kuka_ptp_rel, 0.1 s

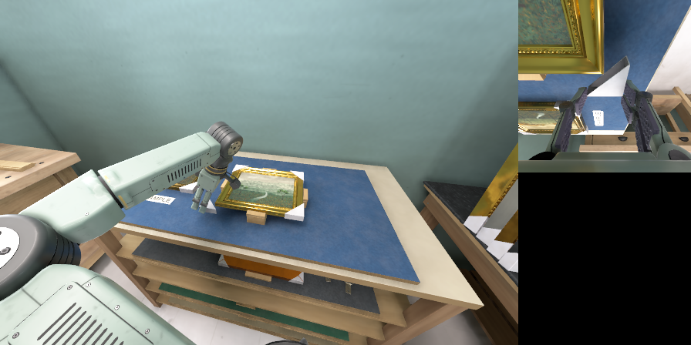R joints -95 109 80 112 90 103 65, 568 352 75, -6 40 -91, -99 -15 0, 57. Torso joints 583. Base. Camera 238 31 480, 77 29 -57, 36 -93 0

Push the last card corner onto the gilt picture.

PTP_REL {A1 0.52, A2 0.08, A3 0.08, A4 -0.20, A5 -0.10, A6 0.08, A7 -0.30}
GRIP(56.7)
